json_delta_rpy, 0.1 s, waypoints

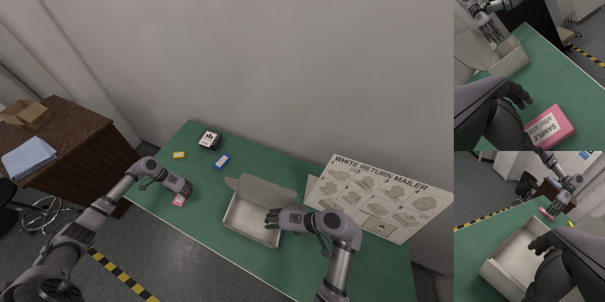R 413 -125 966, 0 0 -100, -16 99 0, 96, tips 15 -12 123, 26 106 124, 5 106 125, -16 106 122, -39 99 105. L 365 364 901, -1 0 -100, -12 99 0, 76, tips 15 -1 125, 25 -92 126, 5 -92 125, -15 -93 121, -38 -92 108. Base. Camera 225 31 1649, 52 25 -81, 44 -90 0

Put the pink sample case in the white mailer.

{"right": {"position": {"x": 0.1, "y": 0.4, "z": 0.0}, "thumb": {"thumb_x": 0.2, "thumb_y": 0.4, "thumb_z": 0.2}, "index": {"index_x": -0.5, "index_y": -0.5, "index_z": -0.2}, "middle": {"middle_x": 0.0, "middle_y": 0.2, "middle_z": 0.0}, "ring": {"ring_x": -0.4, "ring_y": -0.1, "ring_z": 0.1}, "little": {"little_x": -0.6, "little_y": 2.5, "little_z": -1.1}}, "left": {"position": {"x": -0.1, "y": 0.5, "z": -15.5}, "rotation": {"roll": 0.2, "pitch": -0.1, "yaw": 0.5}, "thumb": {"thumb_x": 0.0, "thumb_y": -0.5, "thumb_z": -0.5}, "index": {"index_x": -0.1, "index_y": -0.7, "index_z": 0.0}, "middle": {"middle_x": 0.0, "middle_y": 1.6, "middle_z": 0.0}, "ring": {"ring_x": -0.4, "ring_y": 0.7, "ring_z": 0.0}, "little": {"little_x": -0.4, "little_y": 0.1, "little_z": 0.2}}, "base": {"forward": 0.0, "left": 0.7, "turn_left": 0.0}}
